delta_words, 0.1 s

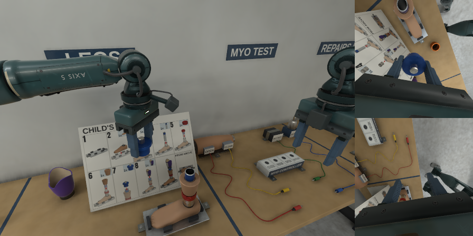R 334 264 323, 0 100 -1, 37 -1 -93, 64. L -95 276 356, -2 100 -1, -44 -1 -90, 50. Base. Camera 571, 0 47 88, 100 0 0

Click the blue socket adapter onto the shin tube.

R right 0 tipaway 0 L right 63 down 18 away 9 tipaway 0 close 10 B500500500
